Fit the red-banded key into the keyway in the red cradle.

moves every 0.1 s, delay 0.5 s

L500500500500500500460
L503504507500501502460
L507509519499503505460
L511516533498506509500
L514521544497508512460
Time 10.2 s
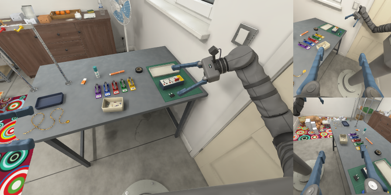C549 R530590353411545505491472596124e620599283 L414580291577540549557491418124e379618209

L517525549497509513460e470474540
L518526552497509514460e472472547
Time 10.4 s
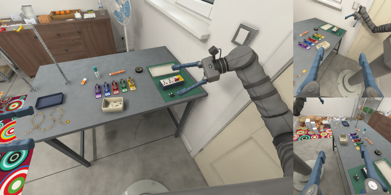C549 R530590353411545505491472596124e620599283 L414580292577540549557491418124e379618209

L518527553497508514462e476471552
L517526554497508515500e481470556
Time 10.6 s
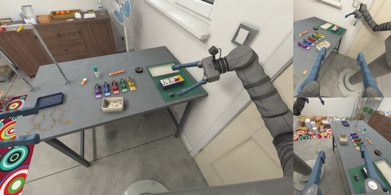C549 R530590353411546505491472596124e620599283 L416582297577545546554493416086e375616213

L517527554497508515500e489473560
L517526553498508515500e498477563
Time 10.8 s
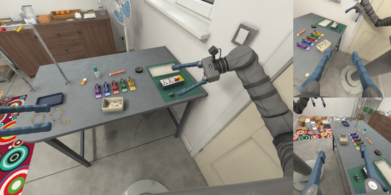C549 R530590353411546505491473596124e620599283 L419587306576552540549495413054e369611219

L518527553498508514500e506481564
L518527553498509514500e513483565
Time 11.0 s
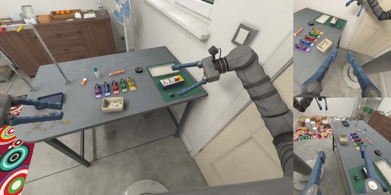C549 R530590353411546505491473596124e620599283 L423592315573559534544497410017e364606229

L518529552497509514500e519485564
L517531551497509515500e524486561
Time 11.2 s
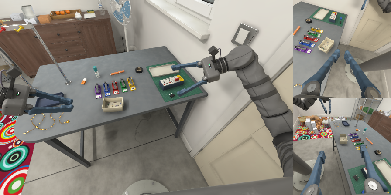C549 R530590353411546505491473596124e620599283 L426596325569566528539499408016e362600240

L517534549498509515500
L516538547498509515500
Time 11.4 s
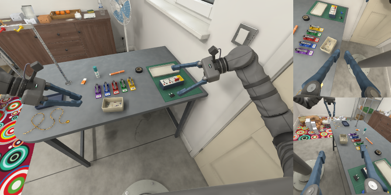C549 R530590353411546505491473596124e620599283 L429601334565573523534500406016e362597251

L515542544498509515500
L513545539497509515500
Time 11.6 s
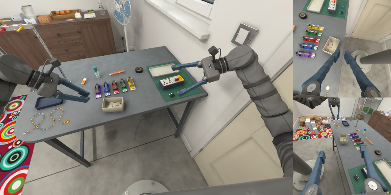C549 R530590353411546505491473596124e620599283 L432606343560578518528501404016e365594263

L511542531498507512500
L508534523499505509500
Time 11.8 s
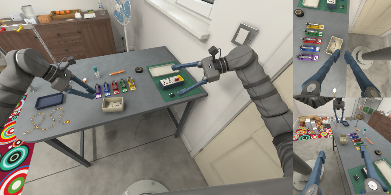C549 R530590353411546505491473596124e620599283 L435612352553584512522501402016e370591273

L505523514
hold
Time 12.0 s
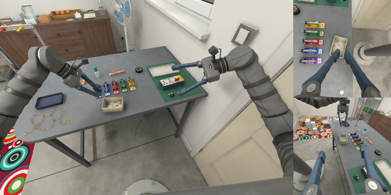C549 R530590353411546505491473596124e620599283 L438620360546588508516500401016e376589282

hold
hold
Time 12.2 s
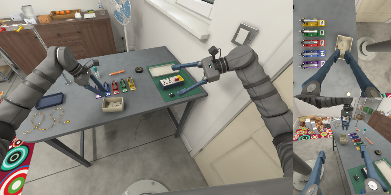C549 R530590353411546505491473596124e620599283 L440628366539592503511499401016e382587289

hold
hold
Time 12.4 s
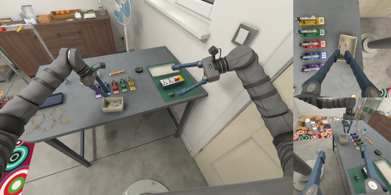C549 R530590353411546505491473596124e620599283 L441633369536593502508499400016e385587292

hold
L502508503e506506501
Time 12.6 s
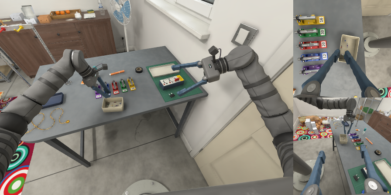C549 R530590353411546505491472596124e620599283 L441634370536593503508499400016e386587292

L504516506e510510502
L505526507
L504529506
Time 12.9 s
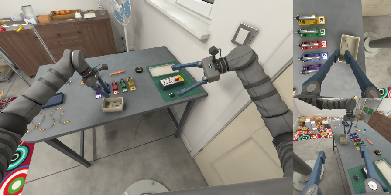C549 R530590353411545505491472596124e620599283 L441634370536593503509500400016e385587292

L502527503
L501521501501500500500
L500512500
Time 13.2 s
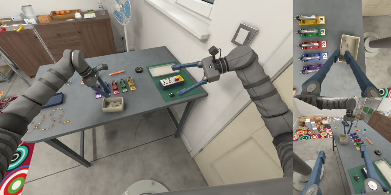C549 R530590353411545505491472596124e620599283 L441635370536593503509500400016e387589293

hold
L500501500
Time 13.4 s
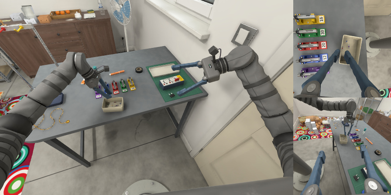C549 R530590353411545505491472596124e620599283 L442640372536593503509500400016e389591293

L500500500500500500484
hold
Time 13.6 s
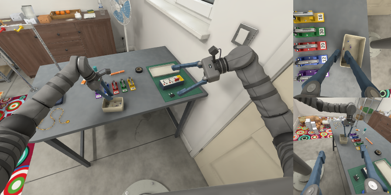C549 R530590353411545505491473596124e620599283 L443645372536593503508499400016e390593292

hold
hold
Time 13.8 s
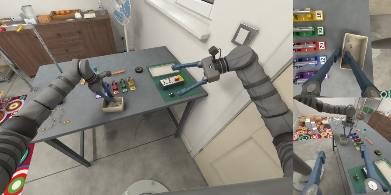C549 R530590353411545505491472596124e620599283 L442646372536593503508500400016e390593292

hold
hold
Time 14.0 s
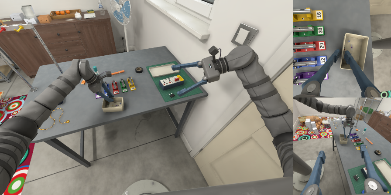C549 R530590353411545505491472596124e620599283 L442647372536593503508500400016e390593292

hold
hold
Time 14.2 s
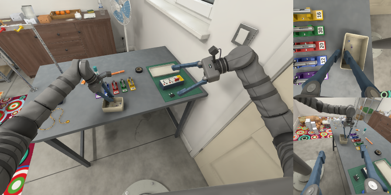C549 R530590353411545505491472596124e620599283 L442647372536593503508500400002e390593292

L500495498508500501500
L500490495515500502500
L500487492521500502500
L501486492522500502500e478521463
L501486491522500501500
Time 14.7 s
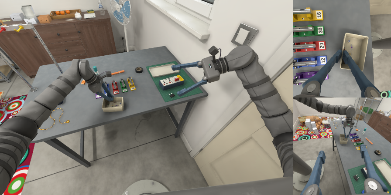C549 R530590353411545505491472596124e620599283 L442647372536593503508500400002e390593292

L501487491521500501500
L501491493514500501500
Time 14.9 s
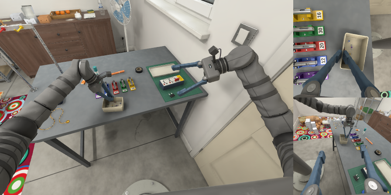C549 R530590353411545505491473596124e620599283 L442646372535593508508505400002e387595288

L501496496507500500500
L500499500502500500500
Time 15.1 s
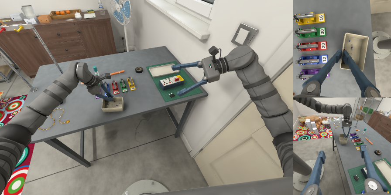C549 R530590353411545505491472596124e620599283 L442643370534592521508519402002e383599282

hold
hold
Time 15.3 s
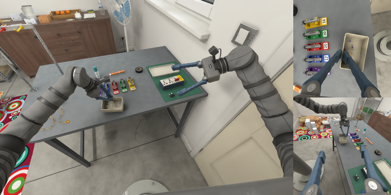C549 R530590353411545505491472596124e620599283 L443641369533589533508532406004e380602275

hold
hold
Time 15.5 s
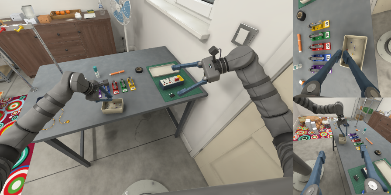C549 R530590353411545505491472596124e620599283 L443639368532586541508540409002e378603272

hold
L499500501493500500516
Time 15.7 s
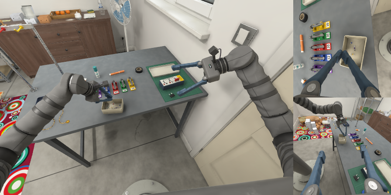C549 R530590353411545505491472596124e620599283 L443639367532585541508541409000e378603272

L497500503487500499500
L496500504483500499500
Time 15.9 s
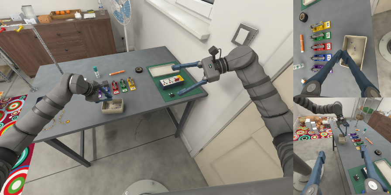C549 R530590353411545505491472596124e620599283 L443639368532585541508541409000e378603272

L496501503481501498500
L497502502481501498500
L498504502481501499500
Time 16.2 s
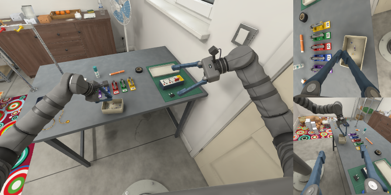C549 R530590353411545505491472596124e620599283 L443639368532586539508539408000e379603273

L499509500484500499500
L500514500488500499500
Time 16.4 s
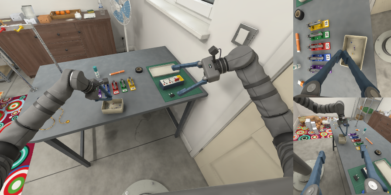C549 R530590353411546505491473596124e620599283 L442639368533589530508529405009e380599278

L500518499493500500500
L499518500497500500500
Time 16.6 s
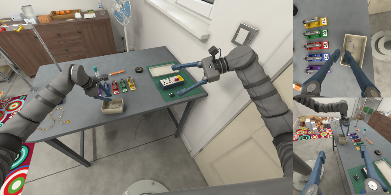C549 R530590353411546505491473596124e620599283 L441640369534592519508517402016e382596283

L500513500
L500507500
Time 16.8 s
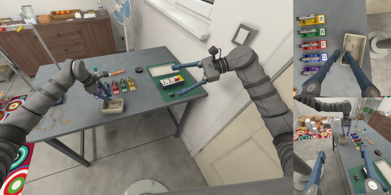C549 R530590353411546505491473596124e620599283 L441641369535593509508507401016e385593288

hold
L500500500500500500484
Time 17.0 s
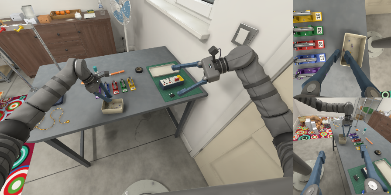C549 R530590353411546505491472596124e620599283 L441644369536593504508501400016e386592290

hold
hold
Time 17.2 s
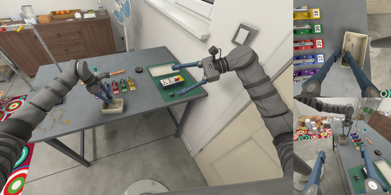C549 R530590353411546505491472596124e620599283 L441647369536593503508500400016e387593290

hold
hold
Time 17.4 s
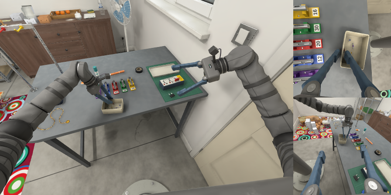C549 R530590353411545505491472596124e620599283 L441647369536593503508500400016e387594290

hold
hold
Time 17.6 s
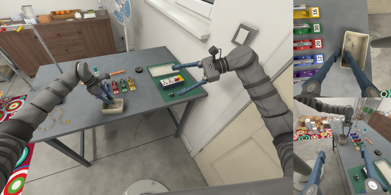C549 R530590353411545505491472596124e620599283 L441647369536593503508500400015e387593290

hold
L500495498508500501500e492509487
